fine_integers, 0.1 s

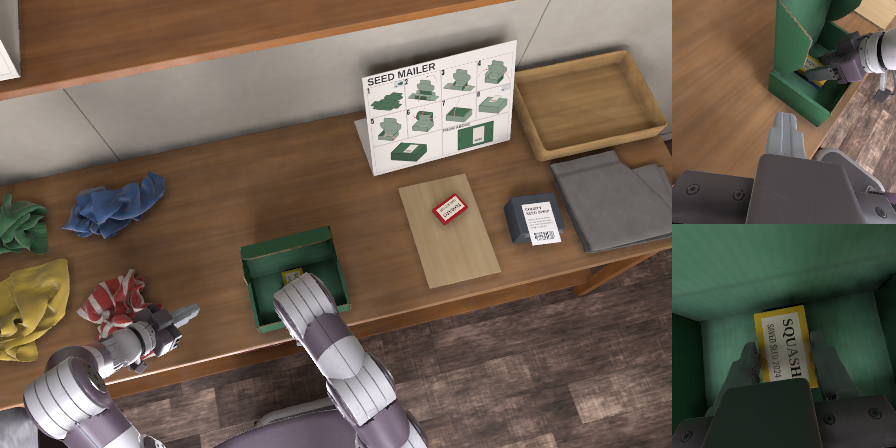R 470 -75 41, 60 1 -80, 3 -100 0, 53. L 426 159 199, 40 -67 -62, -86 -51 1, 0. Base. Camera 95 -93 1390, 36 -9 -93, -24 -97 0
47044,-7535,4117,-29779,-391,-9833,5343,42634,15885,19935,21735,-12256,10430,0,0,0,0

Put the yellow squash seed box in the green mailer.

47007,-7546,4034,-29778,-386,-9834,7243,42625,15881,19949,21744,-12263,10426,0,9,-7,0
